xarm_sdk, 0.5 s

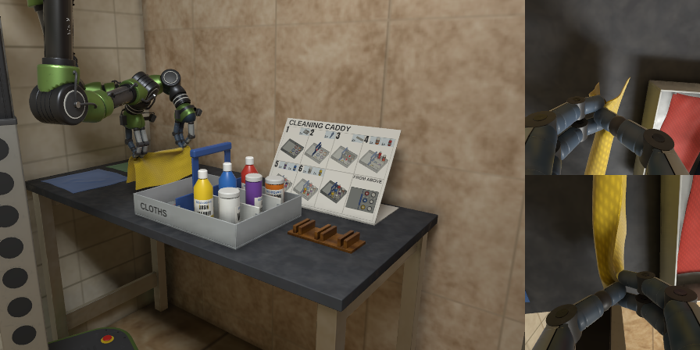R 281 17 163, 0 0 -100, 33 -94 0, 0, tips 0 5 141, 12 14 146, -12 11 142. L 482 65 162, 0 0 -100, 33 -94 -1, 0, tips 0 -10 139, 12 -17 145, -12 -13 144. Base. Camera -113 -1447 489, 50 82 -26, 85 -52 0
right.set_servo_cartesian([281.1, 16.6, 162.5, -179.9, -0.1, 19.5])
right.set_gripper_position(0)
right.move_thumb(0.0, 5.1, 141.0)
right.move_index(11.5, 14.4, 145.9)
right.move_middle(-11.5, 10.9, 142.4)
left.set_servo_cartesian([481.8, 65.2, 162.4, -179.7, 0.0, 19.5])
left.set_gripper_position(0)
left.move_thumb(0.0, -10.0, 139.3)
left.move_index(11.5, -17.0, 145.3)
left.move_middle(-11.5, -13.5, 144.4)
base.move(0.0, 0.0, 0.0)

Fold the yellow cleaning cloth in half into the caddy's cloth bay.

right.set_servo_cartesian([260.6, -49.7, 145.9, -180.0, 0.1, 19.6])
right.move_thumb(0.0, 21.5, 128.6)
right.move_index(11.5, -6.6, 136.9)
right.move_middle(-11.5, 3.0, 138.8)
left.set_servo_cartesian([461.4, -1.4, 145.5, -179.9, 0.1, 19.5])
left.move_thumb(0.0, -21.7, 130.0)
left.move_index(11.5, -1.2, 139.0)
left.move_middle(-11.5, 1.1, 138.2)
base.move(0.0, 0.1, 0.0)
